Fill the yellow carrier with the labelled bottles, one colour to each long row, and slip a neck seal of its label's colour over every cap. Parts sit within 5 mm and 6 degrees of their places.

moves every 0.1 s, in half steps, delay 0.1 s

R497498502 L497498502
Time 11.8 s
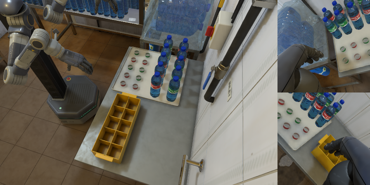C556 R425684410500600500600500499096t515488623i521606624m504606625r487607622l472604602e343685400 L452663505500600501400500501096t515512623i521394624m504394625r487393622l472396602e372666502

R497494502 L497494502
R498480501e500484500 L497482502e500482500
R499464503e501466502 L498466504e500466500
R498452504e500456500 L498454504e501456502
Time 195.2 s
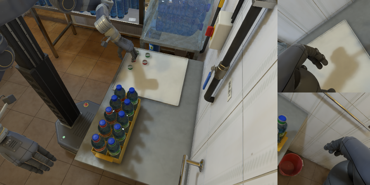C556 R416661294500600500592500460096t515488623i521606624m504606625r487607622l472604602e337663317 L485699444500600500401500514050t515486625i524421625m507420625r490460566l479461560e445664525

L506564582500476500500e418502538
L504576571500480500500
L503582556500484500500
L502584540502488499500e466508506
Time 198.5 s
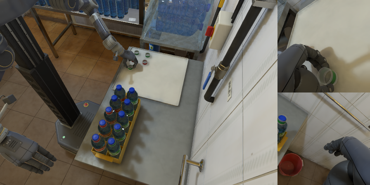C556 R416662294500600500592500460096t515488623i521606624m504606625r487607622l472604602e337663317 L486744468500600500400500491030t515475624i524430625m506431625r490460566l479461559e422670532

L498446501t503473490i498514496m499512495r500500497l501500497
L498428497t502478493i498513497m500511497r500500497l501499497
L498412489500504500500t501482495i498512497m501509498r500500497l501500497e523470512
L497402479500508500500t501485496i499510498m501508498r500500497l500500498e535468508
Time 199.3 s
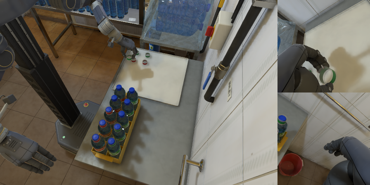C556 R416662294500600500592500460096t515488623i521606624m504606625r487607622l472604602e337663317 L486709458500600500400500501028t515474624i524430625m506432625r490460559l479460553e432661535

L494438418500526500500e586492453
L493446412500528500500t501492499r499499499l500499499e587492443
L494454406500530500500t501491498i499505499m500503499e585488435
L495460404500532500500i499506499r499498499e578486427
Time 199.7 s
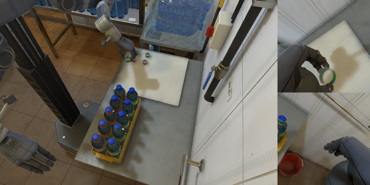C556 R416662294500600500592500460096t515488623i521606624m504606625r487607622l472604602e337663317 L485696439500600500402500522029t515475624i524430625m506431625r490459557l478459551e451659525

L494466402500532500500e572484424
L493474400498532501500e562482420
L492478398497532499500e553482421
L492480398497532499500e545480418
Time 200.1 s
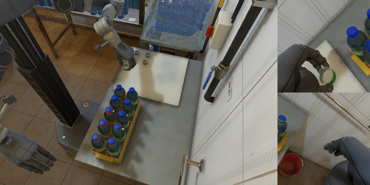C556 R416662294500600500592500460096t515488623i521606624m504606625r487607622l472604602e337663317 L484689416500600501411499545028t515474624i524430625m506432625r490457556l478459551e467655508

L493484400500532500500
L494486397500534500500
L494490397497534499500e524484421
L494492397497532499500e519482424
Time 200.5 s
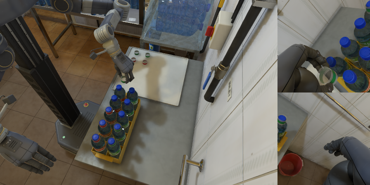C556 R416662294500600500592500460096t515488623i521606624m504606625r487607622l472604602e337663317 L483686393500600501425499566028t515474624i524430625m506432625r490457556l478459551e476651489

L495494399497532499500e512484421
L495496399497532499500e506486423
L494498406497530499500
L495498415497528499500
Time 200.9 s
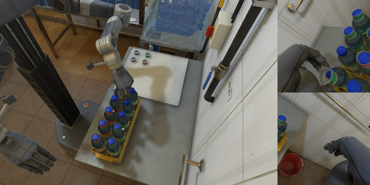C556 R416662294500600500592500460096t515488623i521606624m504606625r487607622l472604602e337663317 L482685369500600501444499583028t515474624i524430625m506432625r490457556l478459551e479647471

L498498429497524499500
L498500445497518499500
L499500462499514498500
L499500478499508498500
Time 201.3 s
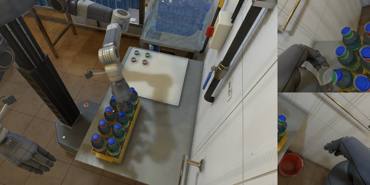C556 R416662294500600500592500460096t515488623i521606624m504606625r487607622l472604602e337663317 L481685354500600500459499591028t515474624i524430625m506432625r490457556l478459551e478646457

L499498491497504499500e499494491
hold
Lm501502500
hold
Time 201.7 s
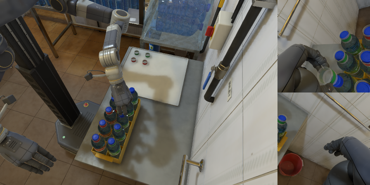C556 R416662294500600500592500460096t515488623i521606624m504606625r487607622l472604602e337663317 L481685352500600500462500592028t515474624i524430625m506432625r490457556l478459551e478644454

hold
hold
Lt501493499
L499500505t501494499
Li499505499
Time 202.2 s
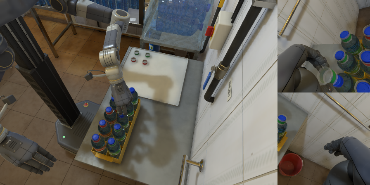C556 R416662294500600500592500460096t515488623i521606624m504606625r487607622l472604602e337663317 L481685352500600500461500592029t515474624i524430626m507431625r490457556l478459551e478644454

Lm500502500
Lt501494499m500501500r500500501l500500501
Lt501495499i499504499
L499504503r500501502
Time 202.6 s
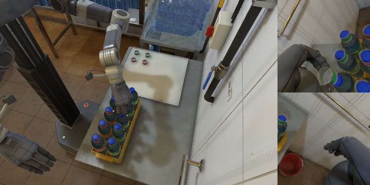C556 R416662294500600500592500460096t515488623i521606624m504606625r487607622l472604602e337663317 L481685352500600500461500592029t515475624i524430625m506431625r490457556l478459551e478645455

L501516502i499503499l501501501
L502526503l501501501
L499530503t500495499i499504499r500500501
L499530503t500493499i499505499m500502499
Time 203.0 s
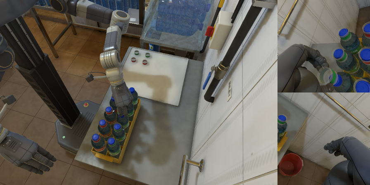C556 R416662294500600500592500460096t515488623i521606624m504606625r487607622l472604602e337663317 L481689352500600500462500592029t515475624i524430625m506431625r490458558l478459553e477647455

L499530503t500492498i499506499r500499499l500499499
L498530504m500503499r500499498
L498526504
L499518503t501497500i500502500m500501500r500501500
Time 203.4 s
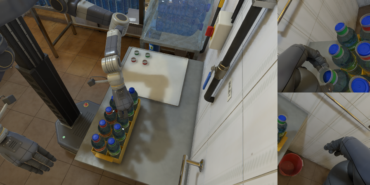C556 R416662294500600500592500460096t515488623i521606624m504606625r487607622l472604602e337663317 L481696352500600500461500592029t514475624i523430625m506431625r490457558l478459552e476650455

L499508503t501500500i500499500m500499500r500501501l500501501
L498502504t500502500i500498500m500498500
Lt500503500i500497500m500497500
L499500503t500504500i500496500m500496500
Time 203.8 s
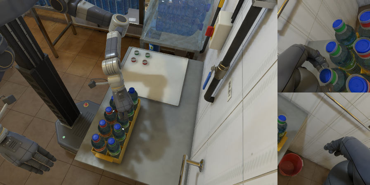C556 R416662294500600500592500460096t515488623i521606624m504606625r487607622l472604602e337663317 L481699352500600500461500592031t515476624i524429625m506430625r490458558l478459553e475652455

Lt500509500i500492500m500492500r500500502l501500502
Li500494500m500493500r500501504
Lm500495500r500500504
Lr500500503l500500502
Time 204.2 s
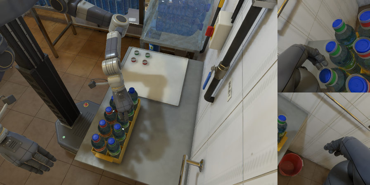C556 R416662294500600500592500460096t515488623i521606624m504606625r487607622l472604602e337663317 L481699352500600500461500592047t514484624i524422626m506423625r490459560l478460554e475652455

L498490504r500500502e503488498
L498478504r500500502l500500502
L501468506500498500500r500500502
L502464511l500500502
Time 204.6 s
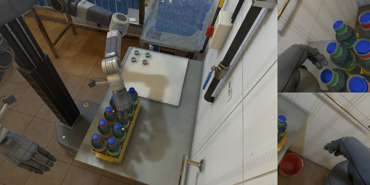C556 R416662294500600500592500460096t515488623i521606624m504606625r487607622l472604602e337663317 L481697352500600500461500592050t514486624i524421626m506421625r490459563l478460556e476650455

L504466528500494500500r500501501
L511472551500488500500r500501501
L516482576500482500500r500501501e512498560
L520490595500478500500l501501501e509500576
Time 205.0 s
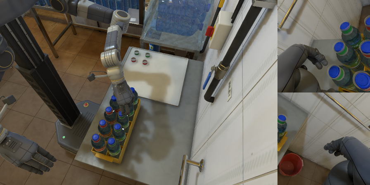C556 R416662294500600500592500460096t515488623i521606624m504606625r487607622l472604602e337663317 L483690358500600500456500590050t514486624i524421626m506421625r490460565l478460558e478648460

L522496603501476502500
L523500604501476502500
L525500603502476499500e489512585
L523500604502476499500e484508583
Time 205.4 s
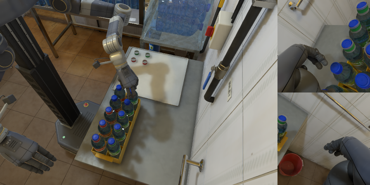C556 R416661294500600500592500460096t515488623i521606624m504606625r487607622l472604602e337663317 L488689379500600499441501581050t514486624i524421626m506421625r490460566l479461559e478650479

L523500604501474502500e477510585
L523502604501474502500e472510583
L523504604501476502500e465510580
L525506603502476499500e460510579
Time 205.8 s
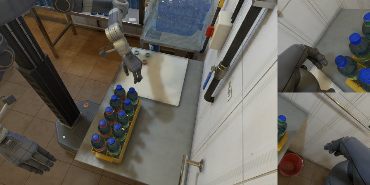C556 R416662294500600500592500460096t515488623i521606624m504606625r487607622l472604602e337663317 L493689402500600499427500568050t514486624i524421626m506421625r490460566l479461559e473653498

L525508603502476499500e454510573
L522510603501474502500e448514570
L524514602501474502500e445512564
L524516602500476500500e440510560
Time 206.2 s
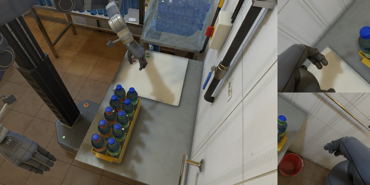C556 R416661294500600500592500460096t515488623i521606624m504606625r487607622l472604602e337663317 L499691424500600500415500553050t514486624i524421626m506421625r490460566l479461559e462655515

L523520600500476500500e437510555
L523526600502476499500e438510548
L522532598502476499500e437512539
L523536595500476500500e437516532
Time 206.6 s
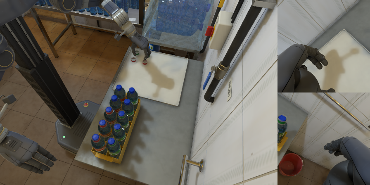C556 R416662294500600500592500460096t515488623i521606624m504606625r487607622l472604602e337663317 L504695447500600500407500536050t514486624i524421626m506421625r490460566l479461559e448658528

L523546591500478500500e440518523
L520556586500480500500e445520516
L517564578500482500500e449524508
L516574567502484499500e456528500
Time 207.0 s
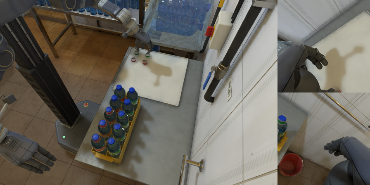C556 R416662294500600500592500460096t515488623i521606624m504606625r487607622l472604602e337663317 L509706467500600500402500519050t514486624i524421626m506421625r490460566l479461559e434662533

L512580553502486499500e465530492
L508584537500490500500e474532487
R498500501 L503576521500494500500e482530485
L500564512e488526484
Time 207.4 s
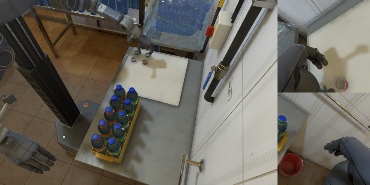C556 R416662294500600500592500460096t515488623i521606624m504606625r487607622l472604602e337663317 L512724479500600500400500509050t514486624i524421626m506421625r490460566l479461559e426668532

L498550504e492520486
L498534501e497514490
L498518501e499508494
Le499502498
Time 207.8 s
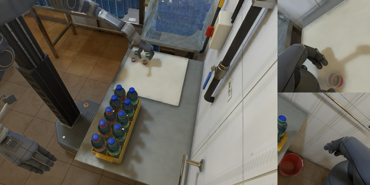C556 R416662294500600500592500460096t515488623i521606624m504606625r487607622l472604602e337663317 L512735480499600500400499508050t514486624i524421626m506421625r490460566l479461559e424673529

hold
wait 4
L500498500
hold
hold
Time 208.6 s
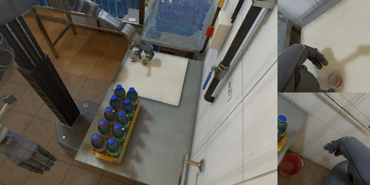C556 R416662294500600500592500460096t515488623i521606624m504606625r487607622l472604602e337663317 L513736480500600500400500508050t514486624i524421626m506421625r490460566l479461559e424673529

L498502501
L497508502
L494516501
L497526502
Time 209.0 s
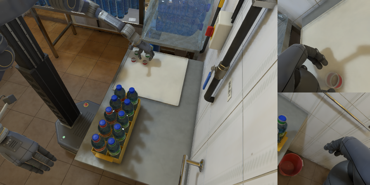C556 R416662294500600500592500460096t515488623i521606624m504606625r487607622l472604602e337663317 L512737480500600500400500508050t514486624i524421626m506421625r490460566l479461559e423673529

L498532501t501496500i500504500m500504500
L498528501t501492500i500508500m500508500
L498518501t501488499i500506499m500506499r500500499
L498510501t500498500i500503500m500502500r500499500
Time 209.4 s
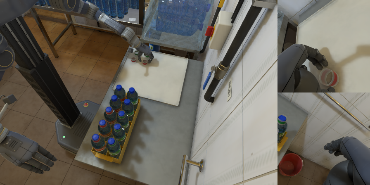C556 R416662294500600500592500460096t515488623i521606624m504606625r487607622l472604602e337663317 L512743480500600500400500508043t515482624i524425626m506425625r490460566l479461559e423676527

Lt500497500i500504500m500504500
Lr500500501
L498496501t500497500m500504500
L498486501t501484496i499507498m500507497r500500499l500500499
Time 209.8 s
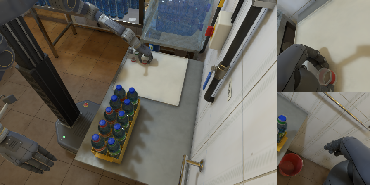C556 R416662294500600500592500460096t515488623i521606624m504606625r487607622l472604602e337663317 L512744480500600500400500508032t515477624i524430625m506430625r490459566l479461559e423677526

L498470501t503469490i498514496m499513495r500500497l500500497
L498450501t503468488i498516495m499514494l501500497
L497432499t502471490m499514495r500500497e510472522
L494416490500502500500t502475492i499514496m500512496r500500497l501499498e515464526
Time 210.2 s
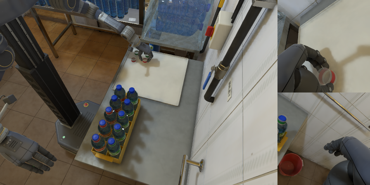C556 R416662294500600500592500460096t515488623i521606624m504606625r487607622l472604602e337663317 L512738480500600500400500508028t516474624i523431625m506431625r490460564l479461557e423675528

L491406480500506500500t501479494i499512497m500511497r500500497l500500498
L484406468500512500500t501483495i499510498m501509497r500500497l500500498
L478412455500514500500t501486497i499508499m501507498r500500497l500500498
L475420441500518500500t500489498i499506499m500505499l500499498e538470506
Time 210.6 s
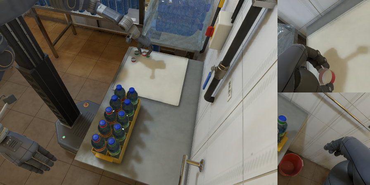C556 R416662294500600500592500460096t515488623i521606624m504606625r487607622l472604602e337663317 L510718475500600500401500513028t515475624i524431625m506431625r490460560l479460554e426667533

L472428431500520500500t500491498i499505499m500504499r500499497l500499498e547470501
L469438426501522502500t500493499i499504499m500503499e552476493
L466448421499524503500t501495499i499503499m500503499r500499499l500499499e554480485
L465456416498526501500r499498500l500499500e557482479
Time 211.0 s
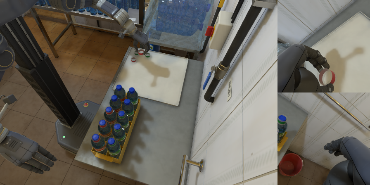C556 R416662294500600500592500460096t515488623i521606624m504606625r487607622l472604602e337663317 L505702461500600501404500527030t515476624i524431626m506430625r490459557l479459552e435661533

L463460413500526500500i499502499m500502499r499499501l500500501e563484473
L462466411500526500500t501492498i499504499m500503499e566488462
L462470411500526500500t501489498i499505499m500505499r500499500e564488456
L461474409498528501500t501485496i499507498m500507498r500499499l500500499e564488447
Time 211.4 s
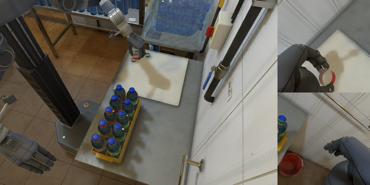C556 R416662294500600500592500460096t515488623i521606624m504606625r487607622l472604602e337663317 L497693441500600501411500546030t515476624i523431625m506430625r490458558l478459552e449658527

L460478407498528501500t501484496i499509498m500508498r500499498l500499499e563490441
L460482407500528500500i499508498e561490434
L460484407499528498500m500507498e556488428
L460488407497526499500t501486497l501500499e549488425
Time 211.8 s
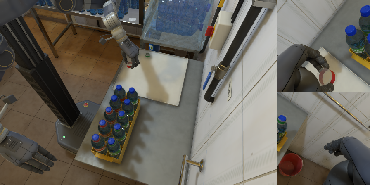C556 R416662294500600500592500460096t515488623i521606624m504606625r487607622l472604602e337663317 L489688420500600501423499564029t516475624i523431625m506431625r490457556l478458551e463655514

L460488407498526501500
L460490407500528500500
L461492409499528498500t500487497i499507499m500506498
L464494414497526499500t500488497i499506499e524488426
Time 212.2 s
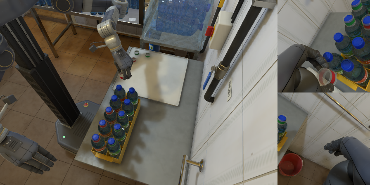C556 R416662294500600500592500460096t515488623i521606624m504606625r487607622l472604602e337663317 L480686399500600501438499578029t516475624i523431625m506431625r490457556l478458551e474652496

L468496424498524501500m500505498e518486432
L474498439498518501500t501489498e511492443
L480498454497514499500t501490498i500505499
L483498466499512498500
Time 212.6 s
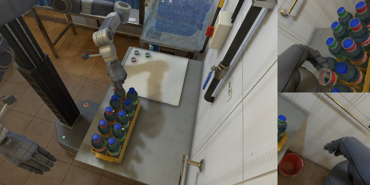C556 R416662294500600500592500460096t515488623i521606624m504606625r487607622l472604602e337663317 L473686381500600501453499588030t515476624i523431625m506431625r490457556l478458551e478650480

L487498473500510500500
L492498486
hold
hold
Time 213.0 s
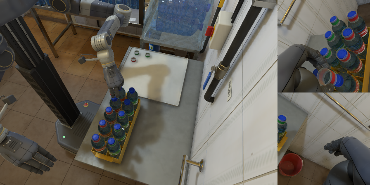C556 R416662294500600500592500460096t515488623i521606624m504606625r487607622l472604602e337663317 L471685374500600501459499591030t515476624i524431625m506431625r490457556l478458551e479649474

hold
hold
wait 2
L498500504
hold
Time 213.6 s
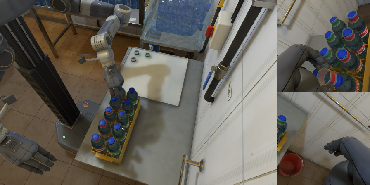C556 R416662294500600500592500460096t515488623i521606624m504606625r487607622l472604602e337663317 L471685374500600500459500591030t515476624i524431625m506431625r490457556l478458551e479649474

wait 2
L499510503
L500522500
L500528500
L499530503
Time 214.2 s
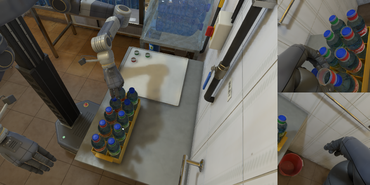C556 R416662294500600500592500460096t515488623i521606624m504606625r487607622l472604602e337663317 L471688374500600500459500591030t515476624i524431625m506431625r490457556l478458551e478651474

L499532503e496512505
L498532504
L499526503
L499522503t501492498i499504499m500503499
